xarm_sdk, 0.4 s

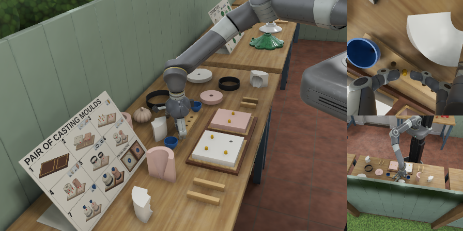R 612 250 846, 0 0 -100, 92 -40 0, 22, tips 0 -24 158, 30 124 157, 0 21 160, -30 123 158. Base. Camera -278 832 1619, 71 -45 -54, -57 -82 -7
arm.set_servo_cartesian([611.8, 249.9, 845.5, 180.0, 0.0, 66.3])
arm.set_gripper_position(120)
arm.move_thumb(0.0, -23.9, 158.1)
arm.move_index(30.3, 124.3, 157.2)
arm.move_middle(0.0, 20.9, 159.9)
arm.move_ring(-30.3, 123.4, 158.2)
base.move(0.0, 0.0, 0.0)

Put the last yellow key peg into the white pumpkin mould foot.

arm.set_servo_cartesian([611.6, 249.4, 842.4, 179.9, 0.0, 66.3])
arm.set_gripper_position(79)
arm.move_thumb(0.0, -18.9, 158.1)
arm.move_index(30.3, 124.6, 156.9)
arm.move_middle(0.0, 15.9, 159.9)
arm.move_ring(-30.3, 124.8, 156.7)
base.move(-0.2, 0.0, 0.0)
